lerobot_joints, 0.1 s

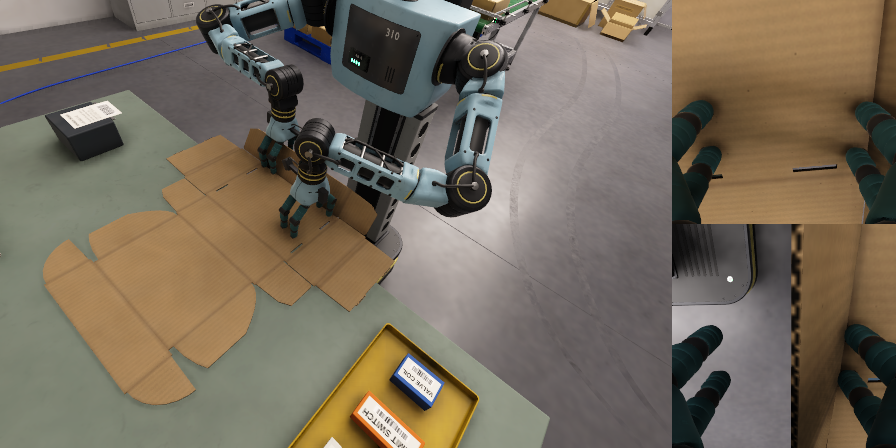R joints 65 44 -86 130 67 -92 86, 324 -105 815, 2 0 -100, 100 -1 2, 81, tips 19 -49 131, 19 48 131, -19 48 131, -19 -49 131. L joints 52 30 -64 105 60 -102 57, 432 93 816, 0 0 -100, -99 12 0, 95, tips 18 56 131, 19 -55 131, -19 -55 131, -19 55 130. Torso joints 642. Base. Camera 833 415 1404, -56 -33 -76, -64 76 13
{"right_j1.pos": 64.8, "right_j2.pos": 43.8, "right_j3.pos": -85.6, "right_j4.pos": 130.1, "right_j5.pos": 66.6, "right_j6.pos": -91.6, "right_j7.pos": 85.6, "right_grip.pos": 73, "right_thumb_x.pos": 18.5, "right_thumb_y.pos": -48.9, "right_thumb_z.pos": 131.3, "right_index_x.pos": 18.6, "right_index_y.pos": 48.4, "right_index_z.pos": 131.1, "right_middle_x.pos": -18.6, "right_middle_y.pos": 48.2, "right_middle_z.pos": 131.0, "right_ring_x.pos": -18.6, "right_ring_y.pos": -48.7, "right_ring_z.pos": 131.3, "left_j1.pos": 52.2, "left_j2.pos": 30.1, "left_j3.pos": -63.5, "left_j4.pos": 104.8, "left_j5.pos": 59.5, "left_j6.pos": -102.0, "left_j7.pos": 56.9, "left_grip.pos": 85, "left_thumb_x.pos": 18.4, "left_thumb_y.pos": 55.6, "left_thumb_z.pos": 130.9, "left_index_x.pos": 18.6, "left_index_y.pos": -55.3, "left_index_z.pos": 130.8, "left_middle_x.pos": -18.6, "left_middle_y.pos": -55.0, "left_middle_z.pos": 130.8, "left_ring_x.pos": -18.6, "left_ring_y.pos": 54.9, "left_ring_z.pos": 130.4, "t1.pos": 641.6, "forward.pos": 0.0, "left.pos": 0.0, "turn_left.pos": 0.0}

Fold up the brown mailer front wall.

{"right_j1.pos": 65.9, "right_j2.pos": 43.4, "right_j3.pos": -85.7, "right_j4.pos": 134.3, "right_j5.pos": 63.0, "right_j6.pos": -93.1, "right_j7.pos": 89.7, "right_grip.pos": 64, "right_thumb_x.pos": 18.5, "right_thumb_y.pos": -37.9, "right_thumb_z.pos": 131.3, "right_index_x.pos": 18.6, "right_index_y.pos": 49.4, "right_index_z.pos": 131.1, "right_middle_x.pos": -18.6, "right_middle_y.pos": 49.2, "right_middle_z.pos": 131.0, "right_ring_x.pos": -18.6, "right_ring_y.pos": -37.7, "right_ring_z.pos": 131.3, "left_j1.pos": 52.7, "left_j2.pos": 28.9, "left_j3.pos": -62.8, "left_j4.pos": 103.2, "left_j5.pos": 59.9, "left_j6.pos": -102.7, "left_j7.pos": 59.2, "left_grip.pos": 93, "left_thumb_x.pos": 18.5, "left_thumb_y.pos": 64.9, "left_thumb_z.pos": 128.3, "left_index_x.pos": 18.6, "left_index_y.pos": -55.6, "left_index_z.pos": 130.6, "left_middle_x.pos": -18.6, "left_middle_y.pos": -55.4, "left_middle_z.pos": 130.6, "left_ring_x.pos": -18.6, "left_ring_y.pos": 55.0, "left_ring_z.pos": 131.0, "t1.pos": 641.2, "forward.pos": 0.0, "left.pos": -0.1, "turn_left.pos": 0.0}
